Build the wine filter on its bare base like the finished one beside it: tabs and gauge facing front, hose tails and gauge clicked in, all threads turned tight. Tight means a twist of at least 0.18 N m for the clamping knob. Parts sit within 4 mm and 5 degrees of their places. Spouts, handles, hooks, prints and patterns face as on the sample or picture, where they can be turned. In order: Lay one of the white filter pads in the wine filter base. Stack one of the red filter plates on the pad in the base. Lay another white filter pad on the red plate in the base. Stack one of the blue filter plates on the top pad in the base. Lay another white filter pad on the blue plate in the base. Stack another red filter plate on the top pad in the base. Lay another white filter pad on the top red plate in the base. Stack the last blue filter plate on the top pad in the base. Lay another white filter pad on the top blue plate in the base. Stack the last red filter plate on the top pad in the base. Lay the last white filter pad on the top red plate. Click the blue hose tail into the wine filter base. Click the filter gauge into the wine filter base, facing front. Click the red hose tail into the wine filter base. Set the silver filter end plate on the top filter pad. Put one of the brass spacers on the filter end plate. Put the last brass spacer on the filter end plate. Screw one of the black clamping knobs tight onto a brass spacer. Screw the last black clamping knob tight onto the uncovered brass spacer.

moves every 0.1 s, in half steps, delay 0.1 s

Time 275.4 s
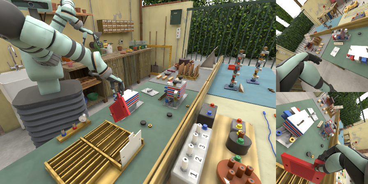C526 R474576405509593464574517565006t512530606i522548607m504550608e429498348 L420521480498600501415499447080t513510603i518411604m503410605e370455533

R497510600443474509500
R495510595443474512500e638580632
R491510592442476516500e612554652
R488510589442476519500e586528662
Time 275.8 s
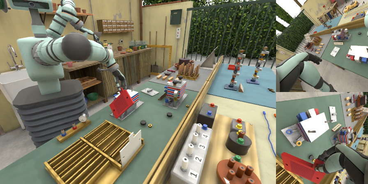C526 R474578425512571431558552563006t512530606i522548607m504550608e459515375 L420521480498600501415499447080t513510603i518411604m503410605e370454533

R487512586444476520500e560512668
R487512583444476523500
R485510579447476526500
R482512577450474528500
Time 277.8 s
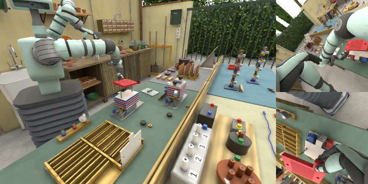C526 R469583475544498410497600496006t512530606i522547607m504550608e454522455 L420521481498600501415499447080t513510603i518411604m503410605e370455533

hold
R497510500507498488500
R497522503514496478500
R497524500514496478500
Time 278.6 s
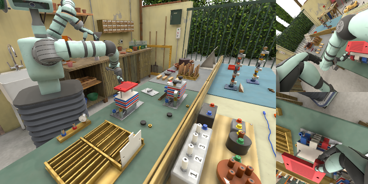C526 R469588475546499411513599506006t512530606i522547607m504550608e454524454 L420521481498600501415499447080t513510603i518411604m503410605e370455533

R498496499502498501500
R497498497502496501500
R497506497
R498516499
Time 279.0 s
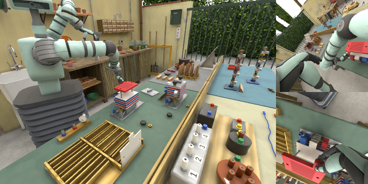C526 R469589475548500412512599507006t512530606i522547607m504550608e455525453 L420521481498600501415499447080t513510603i518411604m503410605e370455533

R498524499503500503500
R498528499505500507500
R498524499508500509500
R498520499508500509500
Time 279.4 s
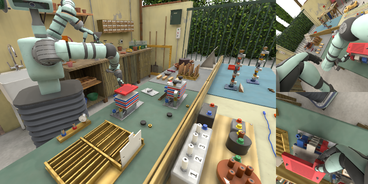C526 R469595475548504412509599509006t512530606i522547607m504550608e455530452 L420521481498600501415499447080t513510603i518411604m503410605e370455533

R498514499505500510500
R500508497505500507500
hold
hold
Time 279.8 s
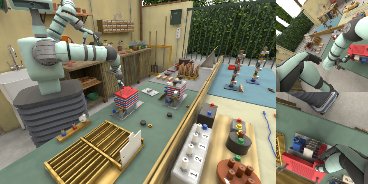C526 R469598475547511413503599514006t512530606i522547607m504550608e456532450 L420521481498600501415499447080t513510603i518411604m503410605e370455533

R496496499
hold
Rt498504498i497489496m500491496
Rt499501500i499496499m500497499
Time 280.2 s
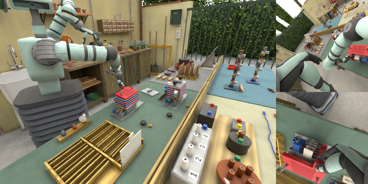C526 R469598475547511413503599514006t512530606i522547607m504550608e456532450 L420521481498600501415499447080t513510603i518411604m503410605e370455533

R497494500t500501500i500501500m500501500
R496490502t501502500i501504501m500503501
R492490504t501501499i501504500m500504500
R486496507t501499499i500503500m500503500
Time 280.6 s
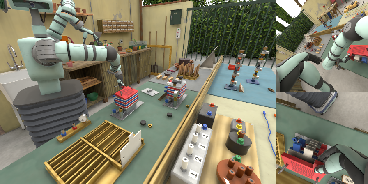C526 R469598475547511413503599514010t512527606i522548607m505551608e456532450 L420521481498600501415499447080t513510603i518411604m503410605e370455533

R482500509t501496499i500505499m500504499
R480506512t500492499i498508499m500507498
R476512516t500490499i498510499m499509498
R469510518t500493499m499506498
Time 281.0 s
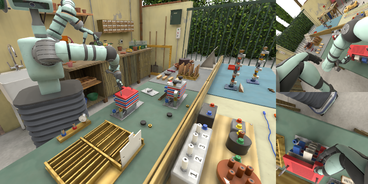C526 R466598477547511413503599514018t512524605i521553606m505556607e455532452 L420521481498600501415499447080t513510603i518411604m503410605e370455533

R465506523503502500500i498504500e482514519
R471502528521508494500i498501500m500499499
R487498528537514487500
R520490520551514483500m500499500
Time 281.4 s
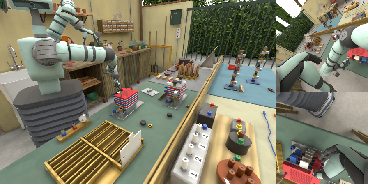C526 R459601484544518412507597524031t512518604i519561606m504561605e453533455 L419521481498600501415499447080t513510603i518411604m503410605e370455533

R553484508561508483500
R577472492563498485500
R589458475561492483500
R586448460560486482500
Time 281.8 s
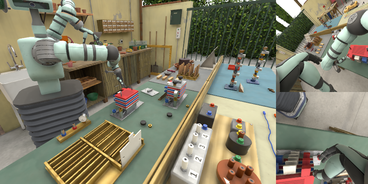C526 R472598485545550426519575563031t512517604i518561606m504561605e464528433 L420521481498600501415499447080t513510603i518411604m503410605e370455533

R581444448557482482500
R573442436552476481500
R562444424546470479500t500501500
R549452411539466478500
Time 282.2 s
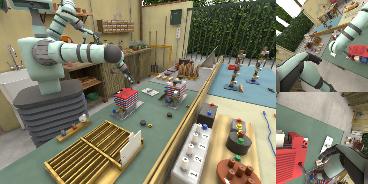C526 R490586474562568461515539591031t512517604i518561606m504561605e467524396 L420521481498600501415499447080t513510603i518411604m503410605e370455533

R540462400532464480500
R528474393524460481500
R516484388515458482500
R507494386509460484500
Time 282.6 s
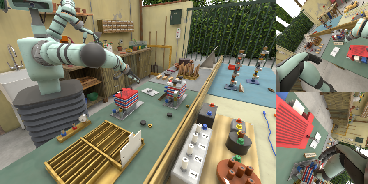C526 R499579453578562497491516598030t512518604i518561606m504561605e451516363 L420521480498600501415499447080t513510603i518411604m503410605e370455533

R503502388500462487500
R499506389494462492500
R495510388490462497500
R495514388486466498500
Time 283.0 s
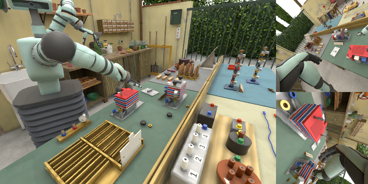C526 R499579428580556520464519591030t512518604i518561606m504561605e436506350 L420521480498600501415499447080t513510603i518411604m503410605e370455533

R493514387483468501500
R491514390479468506500
R492514391475470511500
R492514391472474518500
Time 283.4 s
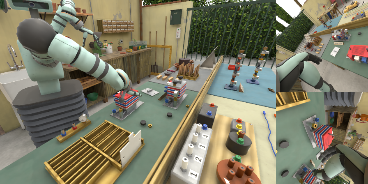C526 R497583404572561532442529576030t512518604i518561606m504561605e430501348 L420521480498600501415499447080t513510603i518411604m503410605e370455533

R491512393469476521500
R490510394465478526500
R490510397463482532500
R490508400461486540500
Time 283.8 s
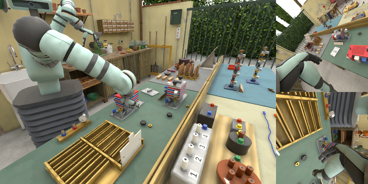C526 R495586383557577530425533558030t512518604i518561606m504561605e430501348 L420521480498600501415499447080t513510603i518411604m503410605e370455533

R492506407458492546500
R495508422456502549500
R495510441457510550500
R498510462462516552500
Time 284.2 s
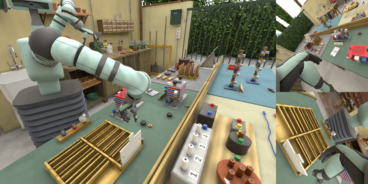C526 R491589360521598502412518544030t512518604i518561606m504561605e440512352 L420521480498600501415499447080t513510603i518411604m503410605e370455533

R501510480466520547500
R502508494473518535500
R500504503482514521500
R499502504
